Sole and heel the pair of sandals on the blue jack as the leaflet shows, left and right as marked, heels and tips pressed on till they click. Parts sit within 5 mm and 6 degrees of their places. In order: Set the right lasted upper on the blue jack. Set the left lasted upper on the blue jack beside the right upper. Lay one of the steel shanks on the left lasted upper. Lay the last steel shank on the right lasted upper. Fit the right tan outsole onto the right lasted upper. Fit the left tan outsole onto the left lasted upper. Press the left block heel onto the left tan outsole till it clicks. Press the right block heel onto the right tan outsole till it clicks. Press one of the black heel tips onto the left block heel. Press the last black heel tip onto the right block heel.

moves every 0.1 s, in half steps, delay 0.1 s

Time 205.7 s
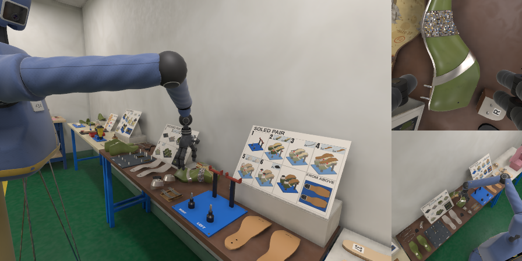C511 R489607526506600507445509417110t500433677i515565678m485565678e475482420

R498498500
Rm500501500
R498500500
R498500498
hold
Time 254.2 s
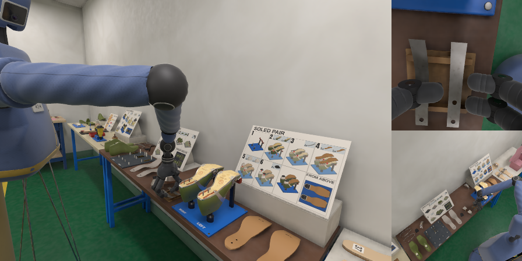C511 R466634478499600501425500434025t500474657i515521659m485521659e478498382

R496506502
hold
R498498500t500499501
hold
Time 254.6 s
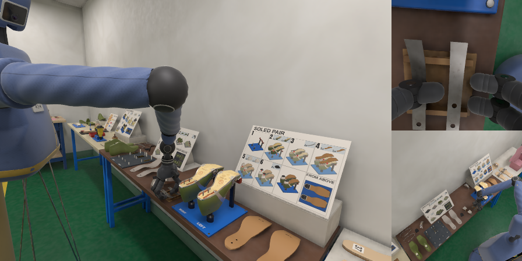C511 R465635478499600501425500434029t500474658i515525659m485525660e478499383

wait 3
R498500502
hold
hold
Rt500504501i500497501m500496501
Rt500505501i500496501
Ri500495500m500495500
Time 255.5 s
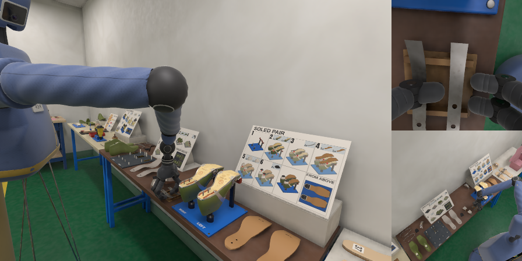C511 R466636478500600501425501434027t500475658i515525660m485524660e478499382

Rt500503500i500495500m500494500
Rt500503500i500495500m500494500
Ri500495500m500495500
Rt500503500i500495500m500494500
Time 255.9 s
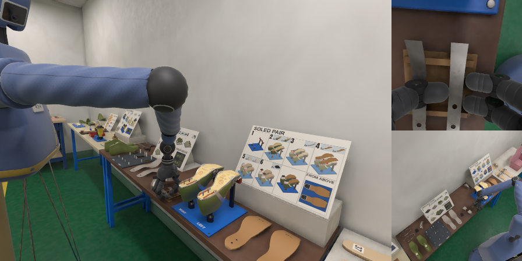C511 R466636478499600501425501434016t500480659i515519660m485517661e478499382

Rt500500499i500495500m500494500
Rt500500499i500499499m500498499
Rt500503498i500499498m500498498
Rt500505499i500498499m500498498
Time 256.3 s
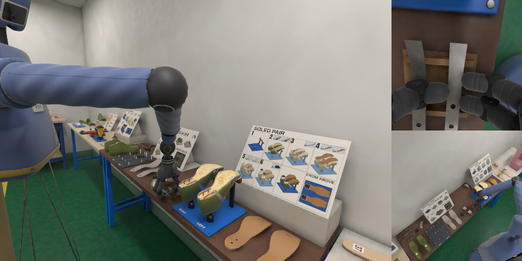C511 R466636478499600501425500434011t500480658i515514660m485513661e478499382

Rt500504499
hold
hold
R498480500m500497499
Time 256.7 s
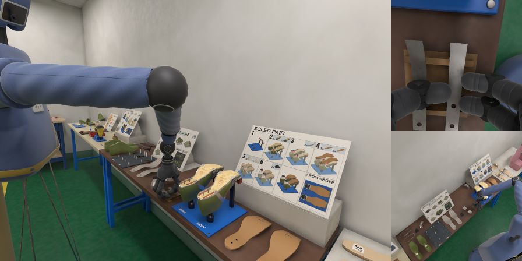C511 R466635478499600501425500434009t500482658i515514660m485513660e478499382

R498456498
R500428496501490492500i500498499e498450480
R501408494504478483500t500503499e495432470
R509402487507466471500e491428455
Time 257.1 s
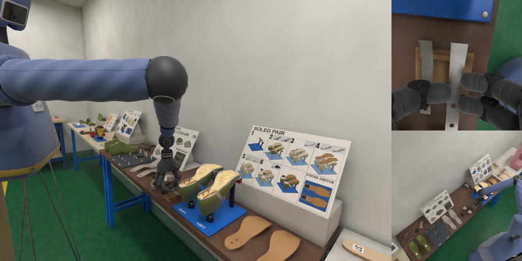C511 R467621478505600504431506428008t500483658i515514660m485513660e477489379

R518406478508456463500e485436441
R527414471505450459500e482446430
R536426462501448460500e477458426
R545434457494446462500
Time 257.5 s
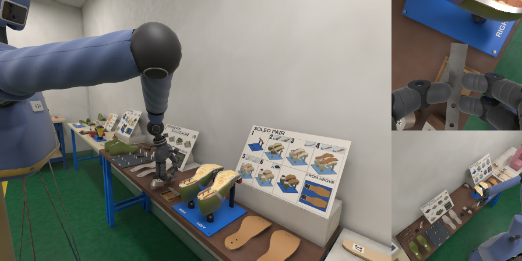C511 R472605472528595514461524411008t500483658i515514660m485513660e475478369

R551444452488444467500
R559454449483442474500
R564460444478440480500e465494401
R566468442475442491500e464492412
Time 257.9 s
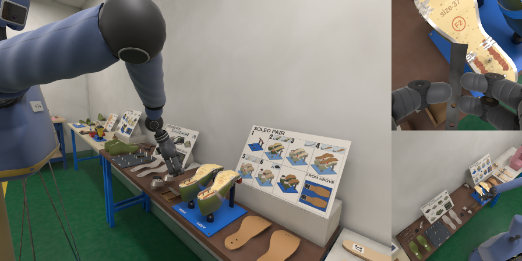C511 R485593461541589520508519402008t500483658i515514660m485513660e469472349

R568474444474446499500e465488423
R574482441473446509500e471490443
R580484439472446517500e482490468
R579490437476452523500e493490491
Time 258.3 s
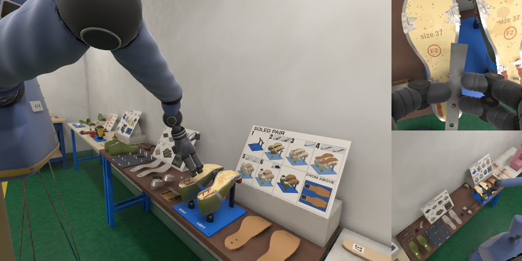C511 R504589446527595517553500415008t500483658i515514660m485513660e461469333

R576500439481462524500e503492512
R563510449486476520500
R548518462491490513500
R528524477
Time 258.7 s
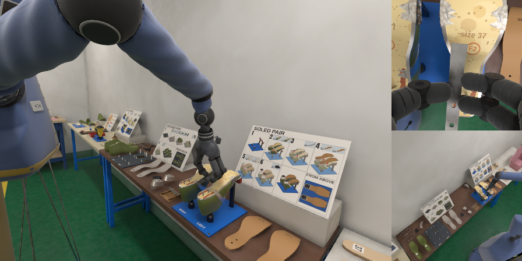C511 R517591435510599512568501427008t500483658i515514660m485513660e461467334

R509528491
R500518498
hold
hold
